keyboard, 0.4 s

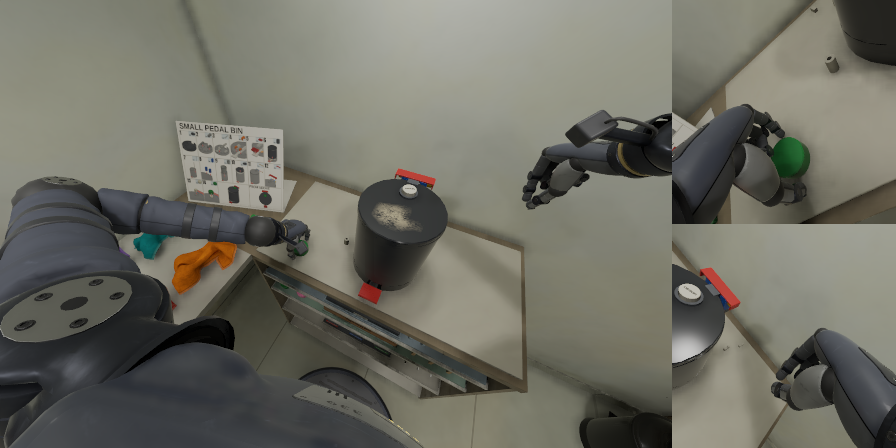R 354 285 292, 0 100 -1, 13 1 99, 0, tips 15 38 125, 16 56 125, 7 44 74, -10 40 66, -22 39 59. L -116 609 402, 0 100 0, -46 0 -89, 44, tips 15 -6 124, 15 -87 126, 6 -44 74, -10 -40 66, -22 -39 60. Base. Camera 636, 0 77 63, 100 0 0

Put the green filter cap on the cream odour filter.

L> x8 thumb 0 -5 -1 index 0 3 0
